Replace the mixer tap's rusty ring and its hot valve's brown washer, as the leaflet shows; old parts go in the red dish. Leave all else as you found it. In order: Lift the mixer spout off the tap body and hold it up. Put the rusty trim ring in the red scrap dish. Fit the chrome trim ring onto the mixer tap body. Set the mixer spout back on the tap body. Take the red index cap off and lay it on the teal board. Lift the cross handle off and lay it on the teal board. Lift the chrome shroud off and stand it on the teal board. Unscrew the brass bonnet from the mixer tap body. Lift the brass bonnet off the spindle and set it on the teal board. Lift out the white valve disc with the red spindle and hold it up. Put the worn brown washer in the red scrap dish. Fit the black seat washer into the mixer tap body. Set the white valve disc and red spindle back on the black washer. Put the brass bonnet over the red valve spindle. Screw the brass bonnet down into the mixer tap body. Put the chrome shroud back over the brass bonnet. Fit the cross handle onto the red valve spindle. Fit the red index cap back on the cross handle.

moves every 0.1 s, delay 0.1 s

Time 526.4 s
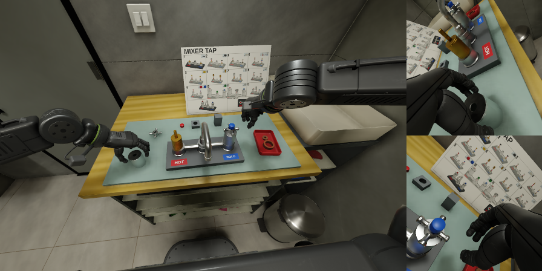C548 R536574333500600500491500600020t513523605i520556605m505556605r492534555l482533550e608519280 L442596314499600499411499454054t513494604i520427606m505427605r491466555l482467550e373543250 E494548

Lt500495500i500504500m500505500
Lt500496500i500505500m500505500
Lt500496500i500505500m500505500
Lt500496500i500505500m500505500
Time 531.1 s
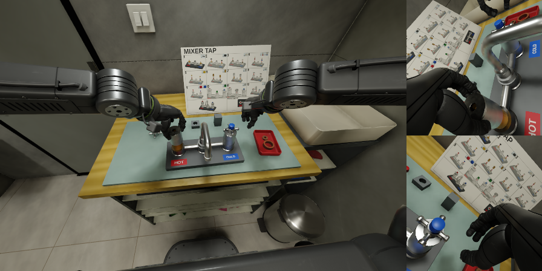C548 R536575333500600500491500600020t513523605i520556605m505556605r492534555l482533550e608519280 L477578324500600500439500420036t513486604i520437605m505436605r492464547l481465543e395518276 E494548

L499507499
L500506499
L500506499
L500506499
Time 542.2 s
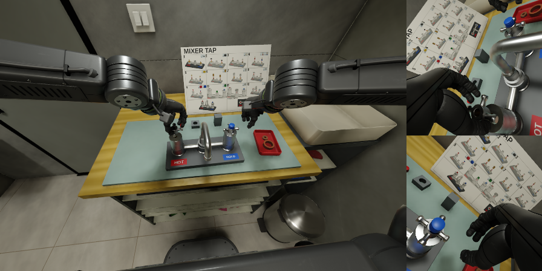C548 R536574333500600500491500600020t513523605i520556605m505556605r492534555l482533550e608519280 L478574326493600499448495415036t513485604i520437605m505437605r491466554l482467549e402510277 E494548

L498496496500500499500
L498494496500500498500
L497493496501500497500
L497493496501500496500
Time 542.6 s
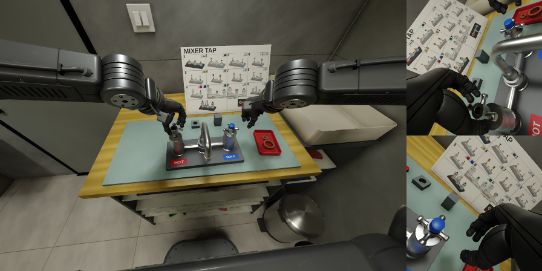C548 R536574333500600500491500600020t513523605i520556605m505556605r492534555l482533550e608519280 L478572325494600499448496415036t513485604i520437605m505437605r491466555l482467550e401510276 E494548

L497492496501500496500
L497492497501500496500
L498493497
L499496498500500498500
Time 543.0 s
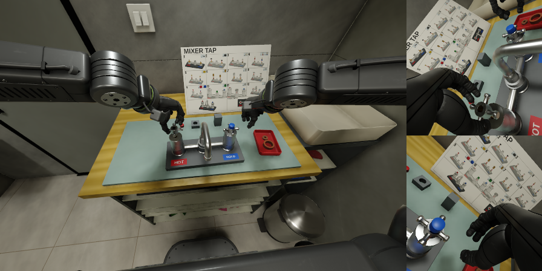C548 R536574333500600500491500600020t513523605i520556605m505556605r492534555l482533550e608519280 L477570324499600500448499415035t513485604i520437605m505437605r491466555l482467550e398511274 E494548

hold
hold
Lt500495500i500506500m500505500
Lt500489500i500511500m500511500
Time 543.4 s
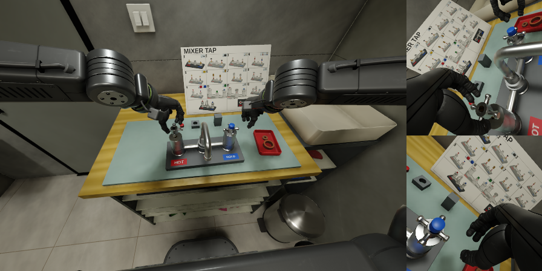C548 R536574333500600500491500600020t513523605i520556605m505556605r492534555l482533550e608519280 L477570324500600500448500415035t513485604i520437605m505437605r491466555l482467550e397512273 E494548

Lt500489500i500512500m500512500
Lt500489500i499506500m500510500
Lt500497500i499506500
Lt500497500m500503500
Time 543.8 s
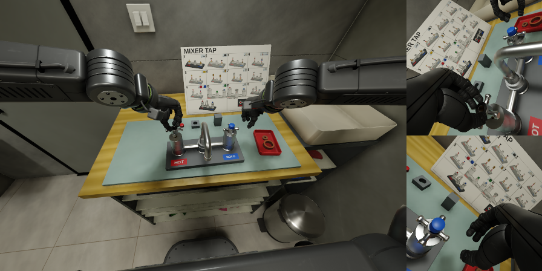C548 R536574333500600500491500600020t513523605i520556605m505556605r492534555l482533550e608519280 L477570324500600500448500415011t513473604i520448605m505449605r491466555l482467550e397512273 E494548

Lt500500499i500502499m500501499
Lt500497499i500501499m500501499r500500498l500500499
L499501498t500496499i500502499m500503499l500500498
L499503499r500500498
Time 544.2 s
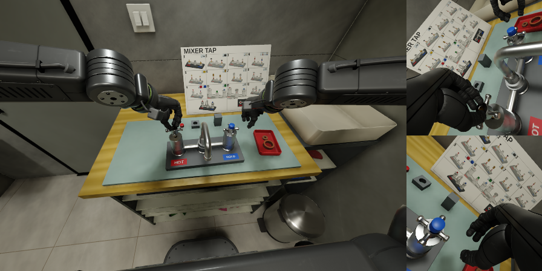C548 R536574333500600500491500600020t513523605i520556605m505556605r492534555l482533550e608519280 L477570324500600500448500415007t513471604i520451605m505451604r491466554l482467549e397512273 E494548

L499505499t500501501i500500501m500500501r500501502l500500501
L500507499t500501500i500499500m500499500e502499502
L499509499t500498500i500500501m499500500r500500501l500500501
L499512499r500500498l500499498
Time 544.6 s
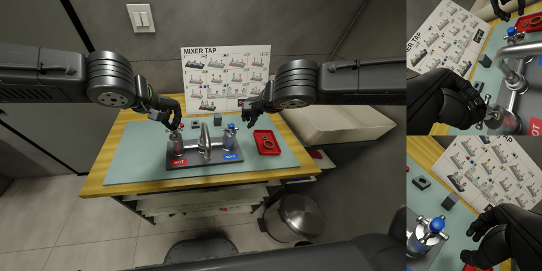C548 R536574333500600500491500600020t513523605i520556605m505556605r492534555l482533550e608519281 L477570324500600500448500415003t513469604i519453604m505453604r492467555l482467549e397512274 E494548

L499513499m500501500
L499516499r500500497
L498517499
L498517499
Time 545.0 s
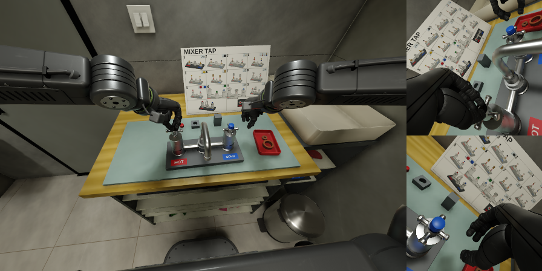C548 R536575333500600500491500600020t513523605i520556605m505556605r492534555l482533550e608519281 L477572325500600501448501415003t513469604i519454605m505454603r492466552l482466547e397512274 E494548

L498517499
L498518499t500498499i500499500m500500501r500499499l501500499
L498518499t501499500m500499501
L498518498r500499500
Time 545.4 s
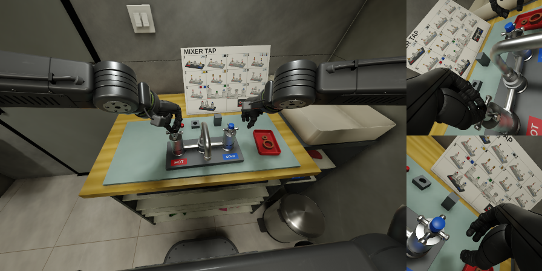C548 R536575334500600500491500600020t513523605i520556605m505556605r492534555l482533550e608519281 L477574325500600501448501415003t512470604i519454605m505454604r492466551l482466547e397513275 E494548

L499517498t501498500m500499501
L499517498t501497499
L499517499
hold
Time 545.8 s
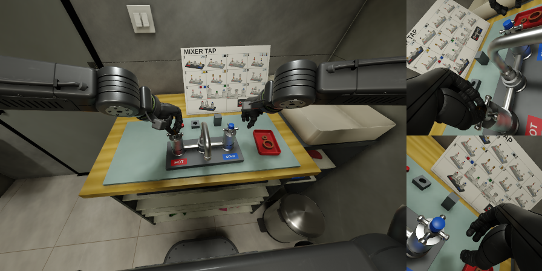C548 R536574334500600500491500600020t513523605i520556605m505556605r492534555l482533550e608519281 L477576325500600501448501415003t512470604i519454604m505454603r492465552l482466546e397514276 E494548

Lr500500499
hold
L498516498
hold
L498515498t501497500m500499501
L498512499t500499500i500500501m500500501
L498508498t500501500i500499500m500499500
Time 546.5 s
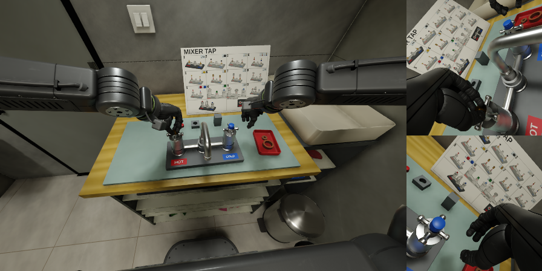C548 R536575334500600500491500600020t513523605i520556605m505556605r492534555l482533550e608519281 L477576325501600501448501415003t512470604i519454604m505455603r492465551l482466546e397514276 E494548

L498503499t500502500
L498498498t500503500i500497500m500497500
L499490498t500504500i500496500m500497500
L499482499500499500500m500497500e502490494
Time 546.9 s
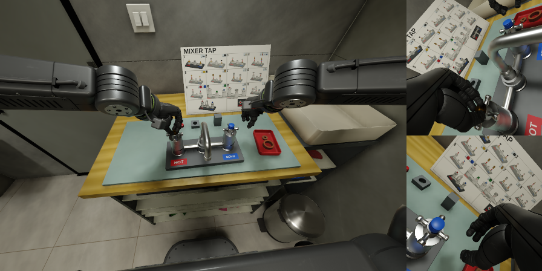C548 R536574333500600500491500600020t513523605i520556605m505556605r492534555l482533550e608519280 L477575324500600500448500415006t512472604i519453604m505453603r492465551l482466546e397513275 E494548

L500474505500497500500t500508500i500491501m500490501r500500502l500500501
L500474512500495500500t501508501i501490502m500489502
L500487526500493500500i501491502m500490502r500500502
L499504538500492500500i501495501r500500502l500500501
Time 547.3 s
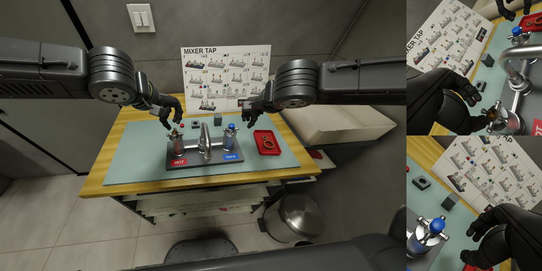C548 R536574333500600500491500600020t513523605i520556605m505556605r492534555l482533550e608519280 L477568327500600500451500413024t512480604i519443605m505443605r492466552l482466547e398511273 E494548

L498523547500490500500i500497500l500500501
L497536551501489500500t500501500r500500502l500500501e522515531
L497545551501488500500l500500501e525518533
L498549550501488500500m501499500l500500501
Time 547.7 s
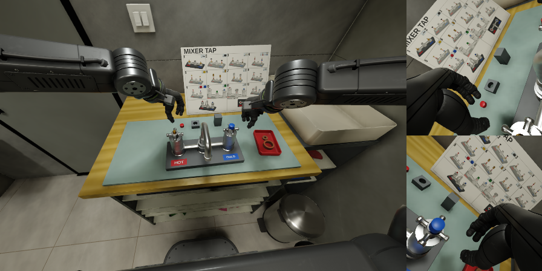C548 R536574333500600500491500600020t513523605i520556605m505556605r492534555l482533550e608519280 L476575341500600499461499408030t513482604i520439605m505440605r492466554l482466548e403513280 E494548

L498552547501488500500r500501501
L498551544501488500500
L498544535501490500500
L499534525501493500500l500501501
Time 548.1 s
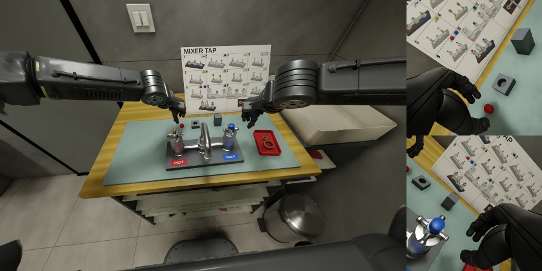C548 R536574333500600500491500600020t513523605i520556605m505556605r492534555l482533550e608519280 L476591357500600498473499404030t513482604i520439605m506439605r492466556l482466549e411520290 E494548

L499521514
hold
L499503501501499500500
hold
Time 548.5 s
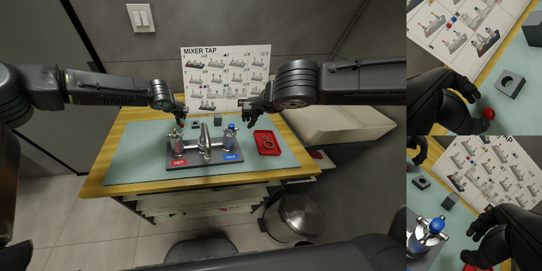C548 R536574333500600500491500600020t513523605i520556605m505556605r492534555l482533550e608519280 L476598362500600499477499403030t513482604i520439605m506439605r492467556l482467550e415526295 E494548

hold
hold
L500509499501500500500e503502502
L500517498
L500520498
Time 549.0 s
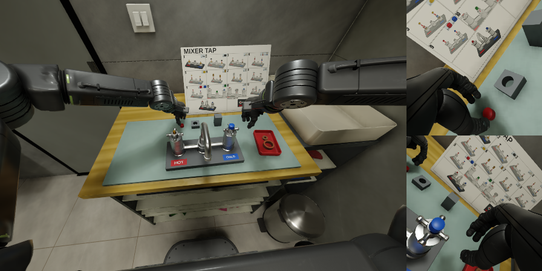C548 R536574333500600500491500600020t513523605i520556605m505556605r492534555l482533550e608519280 L475598362500600500478500402030t513482604i520439605m506439605r492467556l482467550e415526295 E494548

L500517498
L500511499
hold
hold
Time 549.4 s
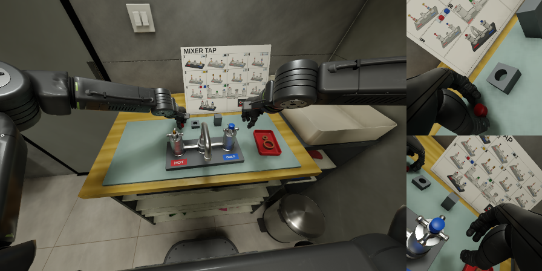C548 R536574333500600500491500600020t513523605i520556605m505556605r492534555l482533550e608519280 L476604362500600500478500402030t513482604i520439605m506439605r492467556l482467550e416529296 E494548

Lt500497500i500503500m500503500
Lt500495500i500505500m500505500
hold
Lt500494500i500506500m500505500
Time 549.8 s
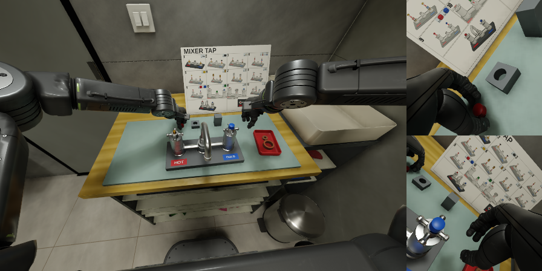C548 R536574333500600500491500600020t513523605i520556605m505556605r492534555l482533550e608519280 L476604362500600500478500402029t513482605i520440606m506441605r492467556l482467550e416529297 E494548

Lt500494500i500507500m500505500
Li500507500m500505500
Lt500494500i500508499m500505500
Lt500495500i500509499m500505500
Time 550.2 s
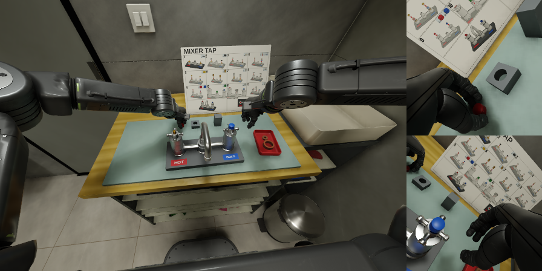C548 R536574333500600500491500600020t513523605i520556605m505556605r492534555l482533550e608519280 L476604362500600500478501402018t513476605i520444606m506447605r492467556l482467550e416529297 E494548

Lt500499500i500510499m499500500
Li499509499
Lt500495499i499502499m499504499
Lt501490497i499503498m500506498r500500499l501500499
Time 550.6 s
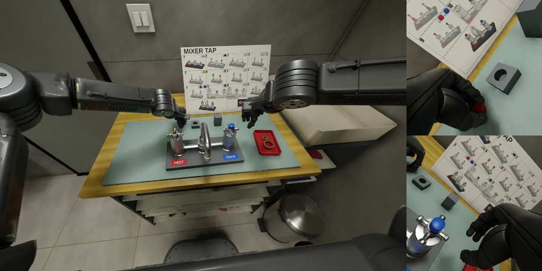C548 R536574333500600500491500600020t513523605i520556605m505556605r492534555l482533550e608519280 L476604362500600501478501402013t512475605i521451606m505448606r492467556l482467550e416529297 E494548

Lt502485495i499505497m500507497r500500497l501500498
Lt502486496i499506498
L499500499l501500498
L499493498500501500500m500506498r500500498l500500498
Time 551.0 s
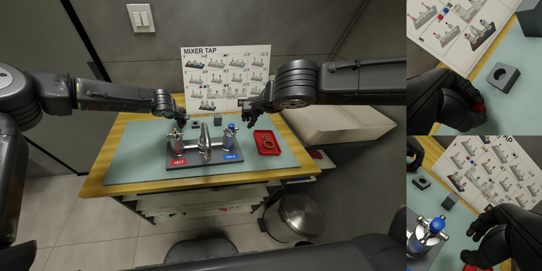C548 R536574333500600500491500600020t513523605i520556605m505556605r492534555l482533550e608519280 L476604362500600500478500402011t512474605i520451605m505450605r492467554l482467548e416529297 E494548

L500483496500503500500
L500467487500507500500
L501454475500510500500r500500498l500500498e485473481
L501447464500513500500e480469475
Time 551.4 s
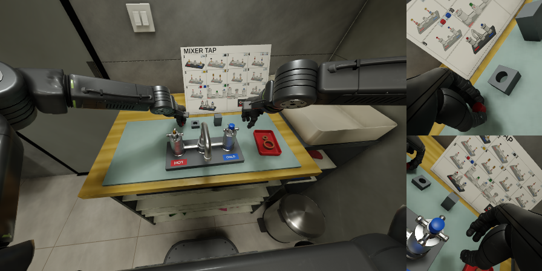C548 R536574333500600500491500600020t513523605i520556605m505556605r492534555l482533550e608519280 L476600361500600500475500403011t513473605i521451606m505449606r492467552l482467546e414527295 E494548

L501445457500515500500e477470471
L502446452500516500500r500500498l500499498e475474469
L502449449500517500500e475478468
L502453446500517500500e475482467
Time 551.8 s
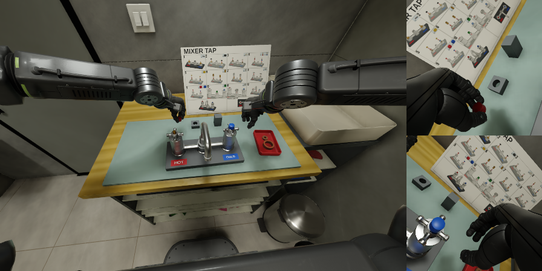C548 R536574333500600500491500600020t513523605i520556605m505556605r492534555l482533550e608519280 L476583349500600501461501408011t513473605i521451606m505449606r492467550l482467544e407517286 E494548

L502459444499516500500e477486468
L502471449499514500500r500499499l500499499
L502485457499511500500
L501501470499508500500
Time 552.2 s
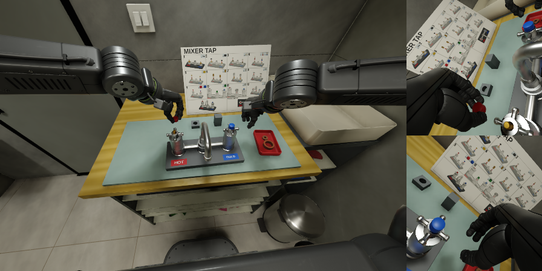C548 R536574333500600500491500600020t513523605i520556605m505556605r492534555l482533550e608519280 L477570332500600501445501416011t513473605i521451606m505449606r492467548l482466543e399512276 E494548

L500511482499506500500
L500511491m499507497r499499499
L500507496
hold
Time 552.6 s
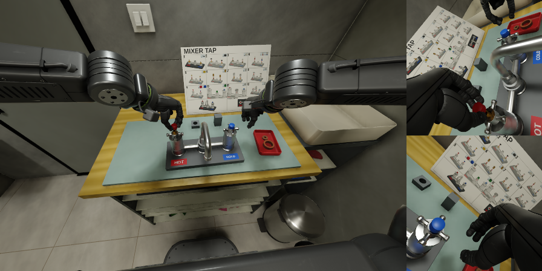C548 R536574333500600500491500600020t513523605i520556605m505556605r492534555l482533550e608519280 L477571325500600501439501421011t513473605i521451606m505449606r492466548l482465543e396513273 E494548

hold
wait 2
L499500499
hold
L499502499
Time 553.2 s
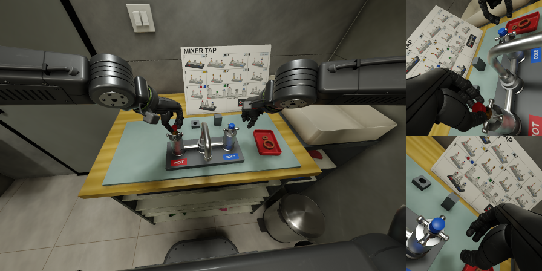C548 R536574333500600500491500600020t513523605i520556605m505556605r492534555l482533550e608519280 L477572325500600500439500421011t513473605i521451606m504449606r491465547l482465542e396513274 E494548

L499504499
L500506499
L500506499
L500507499
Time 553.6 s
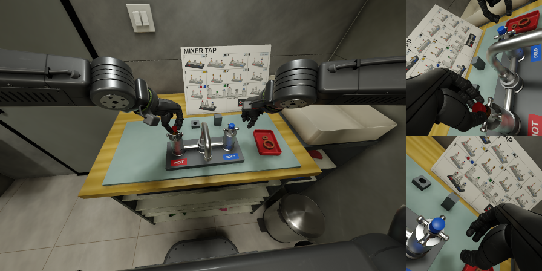C548 R536574333500600500491500600020t513523605i520556605m505556605r492534555l482533550e608519280 L477573325500600500439500421011t513473605i521451606m504449606r491465547l482465542e396513274 E494548

L500506499
hold
L500502498
hold
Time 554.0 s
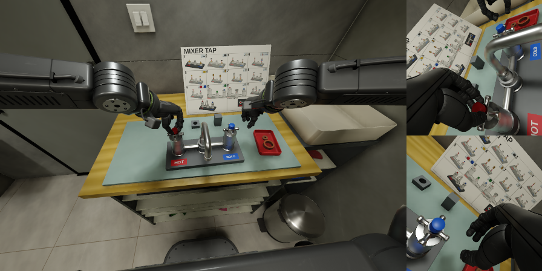C548 R536574333500600500491500600020t513523605i520556605m505556605r492534555l482533550e608519280 L477575325500600500439501421010t513473605i520451606m504450606r491465547l482465542e396514275 E494548

L499502499
hold
hold
L500499499
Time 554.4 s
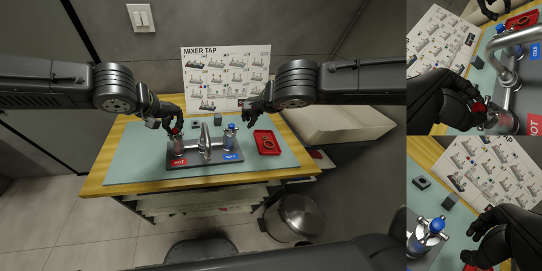C548 R536574333500600500491500600020t513523605i520556605m505556605r492534555l482533550e608519280 L477575325500600501439501421010t513473605i520451606m504450605r491465547l482465542e396514275 E494548

hold
hold
hold
L500501499t500490497r500499500
L499502499t500495499i499503499m500503499
